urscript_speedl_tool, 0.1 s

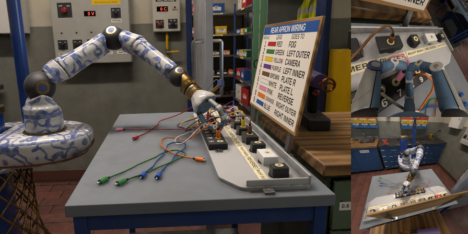R 156 274 1071, 59 58 -56, -67 -4 -74, 1, tips 0 -13 134, 4 1 134, -7 4 135. Base. Camera 1203, -1 22 97, 100 3 0

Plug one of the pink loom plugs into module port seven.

speedl(in_tool([-0.031, 0.006, 0.009, 0.00, -0.13, -0.01]), a=5)
rq_move(255)
set_thumb([0.000, 0.000, 0.000])
set_index([0.000, 0.000, 0.000])
set_middle([0.000, 0.000, 0.000])
set_base([0.000, 0.000, 0.00])
